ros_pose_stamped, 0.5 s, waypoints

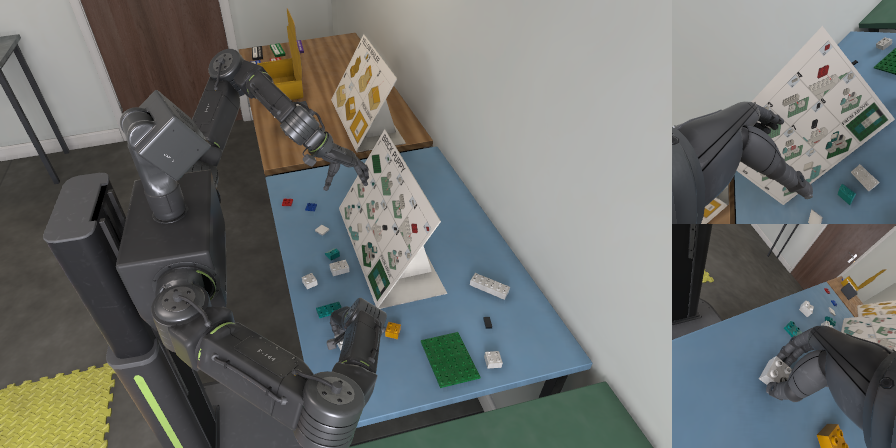R 364 -89 19, 0 0 -100, -27 96 0, 29, tips 13 17 105, 20 59 105, 5 59 106, -9 34 55, -18 33 50. L 435 188 266, 0 0 -100, -100 0 0, 81, tips 13 10 103, 18 -89 104, 3 -90 105, -11 -90 102, -24 -88 86. Base. Camera 279 -801 1020, 9 74 -66, 98 -17 -6
right_pose: {position: {x: 0.3636, y: -0.0888, z: 0.0194}, orientation: {x: 0.136, y: -0.991, z: 0.001, w: 0.000}}
right_gripper: {position: 0.0290}
right_thumb: {thumb_x: 0.0128, thumb_y: 0.0174, thumb_z: 0.1048}
right_index: {index_x: 0.0198, index_y: 0.0591, index_z: 0.1055}
right_middle: {middle_x: 0.0052, middle_y: 0.0589, middle_z: 0.1057}
right_ring: {ring_x: -0.0085, ring_y: 0.0337, ring_z: 0.0551}
right_little: {little_x: -0.0182, little_y: 0.0332, little_z: 0.0498}
left_pose: {position: {x: 0.4349, y: 0.1884, z: 0.2662}, orientation: {x: 0.707, y: -0.707, z: -0.001, w: 0.001}}
left_gripper: {position: 0.0806}
left_thumb: {thumb_x: 0.0126, thumb_y: 0.0104, thumb_z: 0.1033}
left_index: {index_x: 0.0177, index_y: -0.0891, index_z: 0.1042}
left_middle: {middle_x: 0.0033, middle_y: -0.0896, middle_z: 0.1052}
left_ring: {ring_x: -0.0105, ring_y: -0.0901, ring_z: 0.1021}
left_little: {little_x: -0.0236, little_y: -0.0879, little_z: 0.0857}
base: {forward: 0.0000, left: 0.0000, turn_left: 0.000}

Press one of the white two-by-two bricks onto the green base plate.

right_pose: {position: {x: 0.3914, y: -0.1039, z: 0.0494}, orientation: {x: 0.010, y: -1.000, z: 0.001, w: 0.002}}
right_gripper: {position: 0.0111}
right_thumb: {thumb_x: 0.0158, thumb_y: 0.0477, thumb_z: 0.0938}
right_index: {index_x: 0.0187, index_y: 0.0449, index_z: 0.1015}
right_middle: {middle_x: 0.0042, middle_y: 0.0447, middle_z: 0.0997}
right_ring: {ring_x: -0.0085, ring_y: 0.0337, ring_z: 0.0521}
right_little: {little_x: -0.0173, little_y: 0.0342, little_z: 0.0469}
left_pose: {position: {x: 0.4349, y: 0.1880, z: 0.2665}, orientation: {x: 0.707, y: -0.707, z: -0.001, w: 0.001}}
